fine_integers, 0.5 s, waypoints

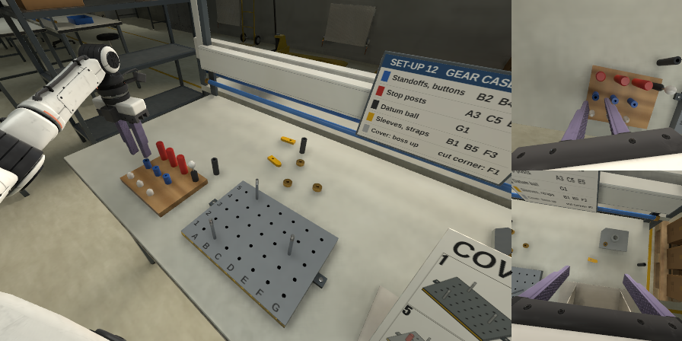R 438 -334 309, 28 -9 -96, -31 -95 0, 128. L 523 557 90, -1 -1 -100, 3 -100 1, 37. Base. Camera 148 31 501, 69 27 -67, 37 -93 0
43801,-33428,30906,30221,-4772,4577,12800,52264,55658,8975,31270,404,-127,3721,0,0,0

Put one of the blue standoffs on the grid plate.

43768,-33363,30948,30214,-4766,4589,12800,52915,55849,3874,31403,547,-5,3721,5,0,-1
